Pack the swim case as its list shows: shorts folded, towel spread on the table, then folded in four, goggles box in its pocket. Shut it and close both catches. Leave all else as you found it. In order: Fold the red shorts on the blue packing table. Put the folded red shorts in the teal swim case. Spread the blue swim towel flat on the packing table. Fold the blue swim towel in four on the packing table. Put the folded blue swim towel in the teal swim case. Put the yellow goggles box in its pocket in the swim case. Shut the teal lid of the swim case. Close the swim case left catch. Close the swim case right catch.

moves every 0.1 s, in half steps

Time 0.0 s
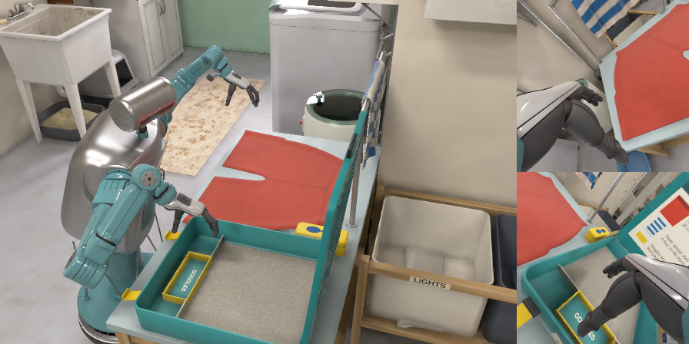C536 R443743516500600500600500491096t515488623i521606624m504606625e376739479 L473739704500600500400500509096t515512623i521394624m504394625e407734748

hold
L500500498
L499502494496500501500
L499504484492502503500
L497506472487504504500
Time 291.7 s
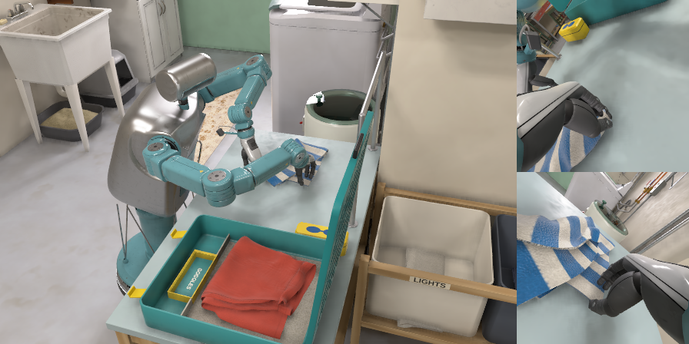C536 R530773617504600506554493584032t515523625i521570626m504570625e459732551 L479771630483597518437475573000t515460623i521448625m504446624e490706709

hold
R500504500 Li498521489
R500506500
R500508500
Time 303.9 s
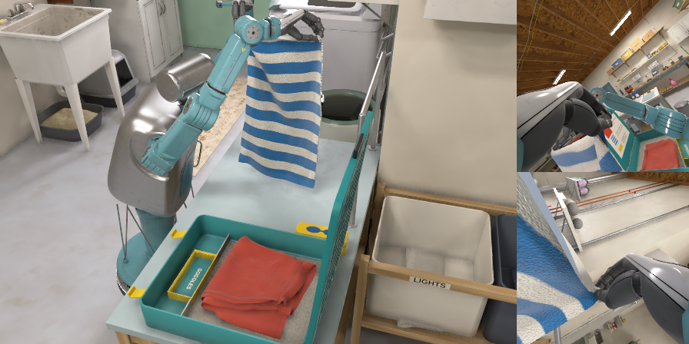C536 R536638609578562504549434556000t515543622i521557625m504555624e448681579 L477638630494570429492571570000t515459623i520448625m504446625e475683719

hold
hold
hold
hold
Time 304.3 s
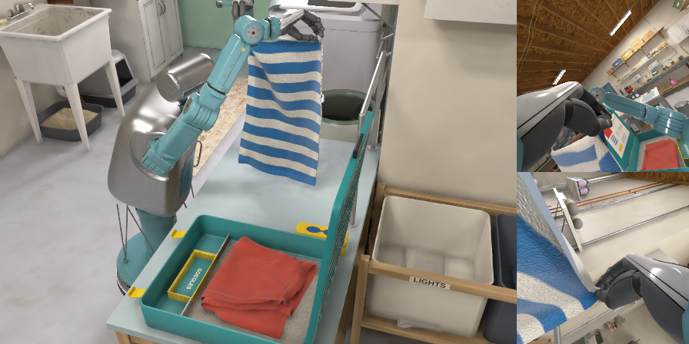C536 R536638609578562504549434556000t515543622i521557625m504555624e448681579 L477638630494570429492571570000t515459623i520448625m504446625e475683719

hold
hold
hold
hold
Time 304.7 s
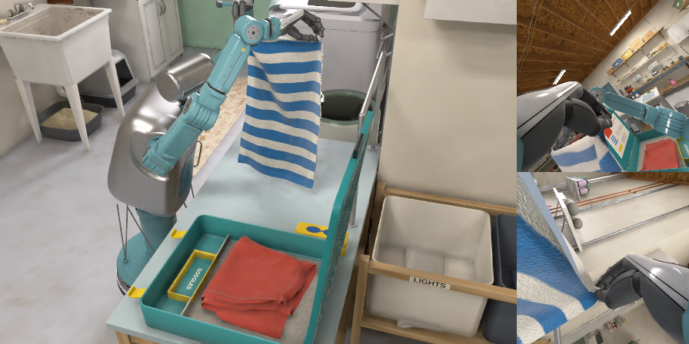C536 R536638609578562504549434556000t515543622i521557625m504555624e448681579 L477638630494570429492571570000t515459623i520448625m504446625e475683719

hold
hold
hold
hold
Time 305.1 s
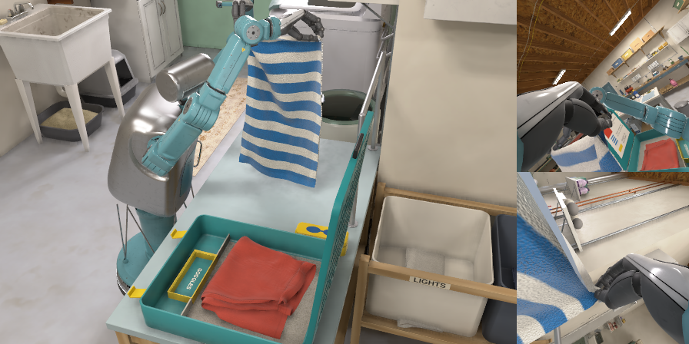C536 R536638609578562504549434556000t515543622i521557625m504555624e448681579 L477638630494570429492571570000t515459623i520448625m504446625e475683719

hold
hold
hold
hold
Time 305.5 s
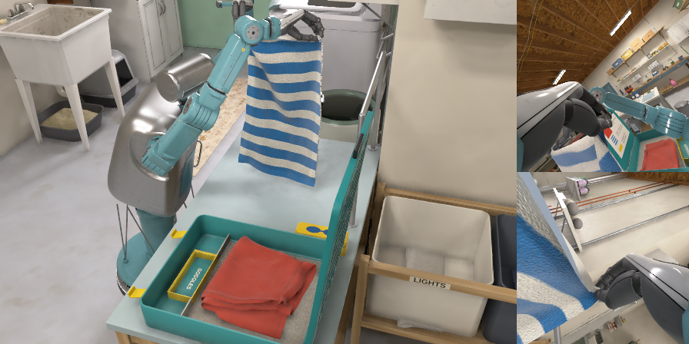C536 R536638609578562504549434556000t515543622i521557625m504555624e448681579 L477638630494570429492571570000t515459623i520448625m504446625e475683719

hold
hold
hold
hold
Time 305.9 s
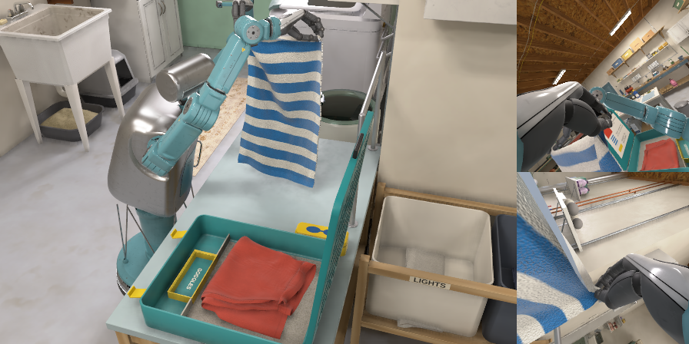C536 R536638609578562504549434556000t515543622i521557625m504555624e448681579 L477638630494570429492571570000t515459623i520448625m504446625e475683719

hold
hold
hold
hold
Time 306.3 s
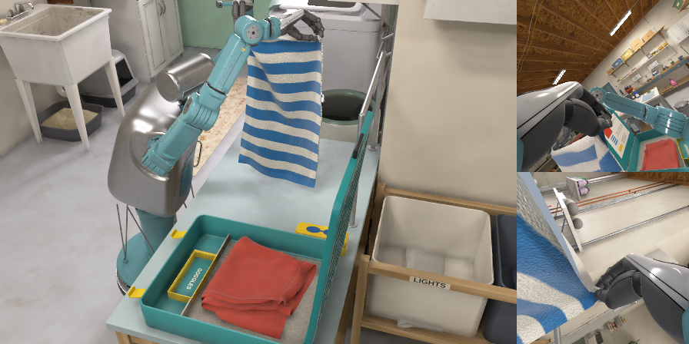C536 R536638609578562504549434556000t515543622i521557625m504555624e448681579 L477638630494570429492571570000t515459623i520448625m504446625e475683719

hold
R504514501 L501512504
R507526505502500502500 L503524508502500500500
R510534508503500504500 L506530509504500499500
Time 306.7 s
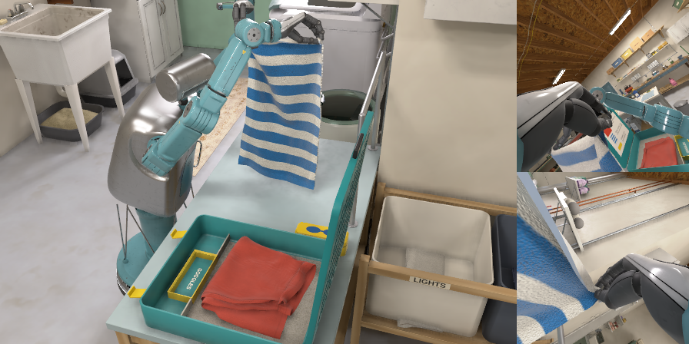C536 R537641610578562505550433555000t515543622i521557625m504555624e448683576 L478641631494570429492570571000t515459623i520448625m504446625e477685721

R508534513503498504500 L504530511506500499500
R509534515503498504500 L505530515508500499500
R511536516503496504500 L507532519510502498500
R512538520503496506500 L508534523510502498500
